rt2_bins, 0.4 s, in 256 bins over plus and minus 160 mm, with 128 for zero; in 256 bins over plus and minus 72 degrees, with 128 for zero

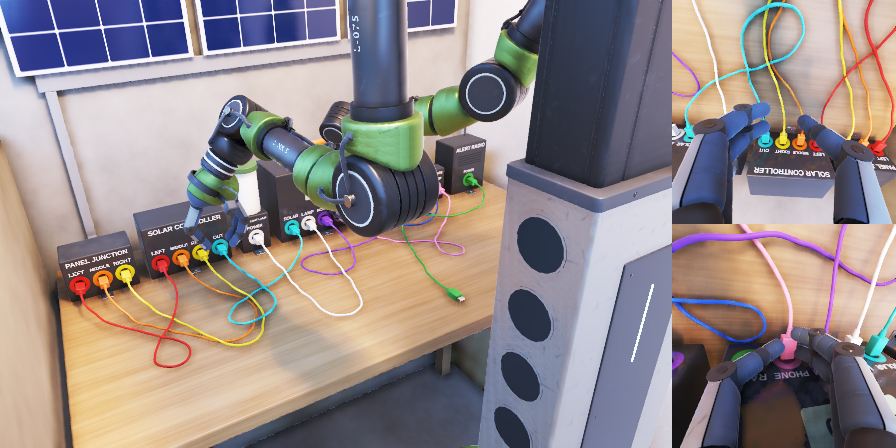R 547 -4 44, 5 21 -98, -20 96 19, 7, tips 0 -8 142, 12 15 147, -12 17 147. L 420 340 131, 17 0 -99, 0 100 0, 30, tips 0 24 146, 12 -23 147, -12 -23 147. Base. Camera -449 539 584, 80 -41 -45, -48 -88 -4

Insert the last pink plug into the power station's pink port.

0 135 128 128 128 128 128 255 128 128 128 128 128 128 128 128 128 127 128 129 128 128 128 194 128 128 128 128 128 128 128 128 128 128 128 128
